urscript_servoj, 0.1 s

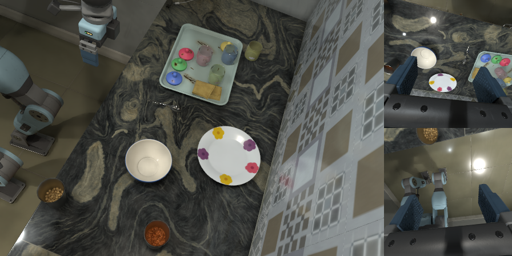R joints 88 62 -76 119 -84 102 -122, 491 -326 346, 0 0 -100, 0 -100 0, 94. L joints 116 18 -109 90 -64 80 -113, 596 43 383, -2 -2 -100, -3 100 -2, 94. Torso joints 382. Camera 919 -474 1046, -3 51 -86, 93 33 16
servoj([1.5405, 1.0791, -1.3193, 2.0775, -1.4726, 1.7722, -2.1327]) # right
rq_move(0) # right
servoj([2.0233, 0.3204, -1.8971, 1.5624, -1.1094, 1.4023, -1.9780]) # left
rq_move(0) # left
set_torso([0.382])

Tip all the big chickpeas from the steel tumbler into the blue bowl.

servoj([1.5400, 1.0796, -1.3194, 2.0772, -1.4726, 1.7718, -2.1337]) # right
servoj([1.9761, 0.3004, -1.8773, 1.5285, -1.0566, 1.3754, -1.9051]) # left
